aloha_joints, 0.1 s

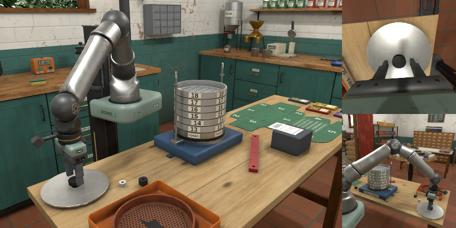R joints 49 53 -24 83 24 50 25, 309 -541 44, 0 0 -100, -97 25 0, 60. Torso joints 519. Base. Camera 961 -1010 512, -51 79 -34, 84 54 0
[0.848, 0.917, -0.412, 1.446, 0.424, 0.873, 0.428, 0.55, 0.519, 0.000, 0.000, 0.000]

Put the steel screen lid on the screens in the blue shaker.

[0.853, 0.938, -0.404, 1.445, 0.431, 0.851, 0.424, 0.55, 0.519, 0.000, 0.000, 0.000]
